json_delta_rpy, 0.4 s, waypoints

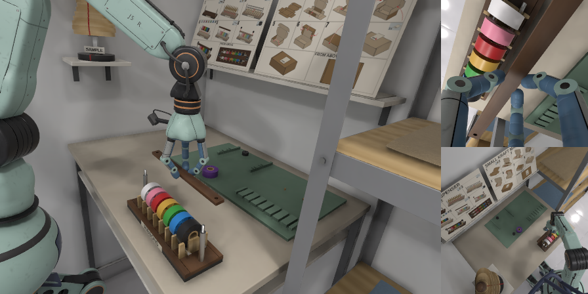R 303 -226 143, -1 0 -100, 100 1 -1, 21, tips 0 -22 146, 13 11 143, -11 11 143. Base. Camera -11 -727 450, 60 71 -37, 78 -62 8

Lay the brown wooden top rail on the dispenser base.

{"arm": {"position": {"x": -47.0, "y": -24.1, "z": -12.0}, "rotation": {"roll": -0.1, "pitch": 1.1, "yaw": -0.4}, "grip": 0.04, "thumb": {"thumb_x": 0.0, "thumb_y": 8.6, "thumb_z": -3.1}, "index": {"index_x": -1.3, "index_y": -4.5, "index_z": -1.8}, "middle": {"middle_x": -0.1, "middle_y": -4.5, "middle_z": -0.4}}, "base": {"forward": 0.1, "left": 0.3, "turn_left": 0.0}}
